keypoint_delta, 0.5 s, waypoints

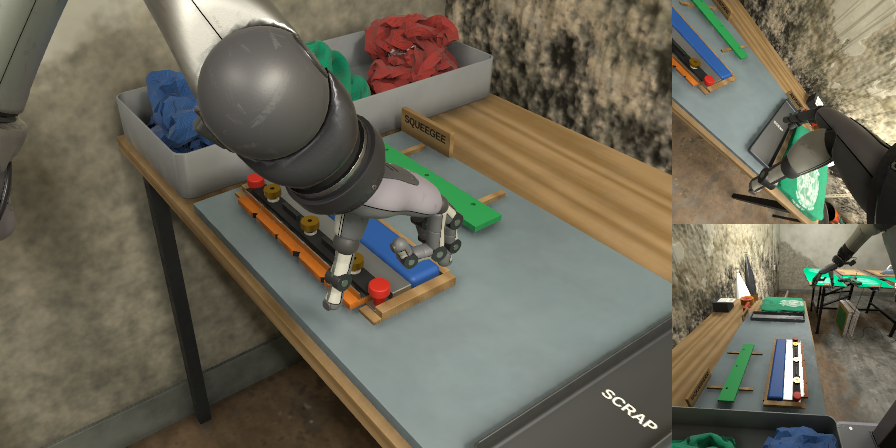R 30 323 404, 0 100 0, 83 0 55, 81, tips 13 -11 103, 20 89 104, 5 90 105, -8 33 59. Base. Camera 582, -2 57 82, 100 3 0

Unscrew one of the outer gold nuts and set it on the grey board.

R505509523515506506504492520t500500500i500500500m499500500r500500496 B500500500
